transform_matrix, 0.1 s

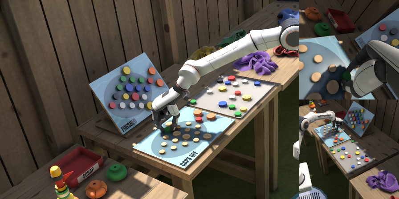R 594 518 854, 1 0 -100, 72 69 0, 12, tips 21 43 176, 22 89 178, 9 64 89, -15 61 80, -31 59 73. Base. Camera -575 1289 1764, 75 -46 -47, -58 -80 -16
matrix: -0.692 0.722 0.006 0.594 0.722 0.692 -0.005 0.518 -0.008 0.001 -1.000 0.854; gripper: 0.012; thumb: 0.021 0.043 0.176; index: 0.022 0.089 0.178; middle: 0.009 0.064 0.089; ring: -0.015 0.061 0.080; little: -0.031 0.059 0.073
base: 0.000 0.000 0.000

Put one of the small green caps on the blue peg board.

gripper: 0.015; thumb: 0.021 0.041 0.176; index: 0.022 0.092 0.178; ring: -0.015 0.062 0.079; little: -0.031 0.059 0.074
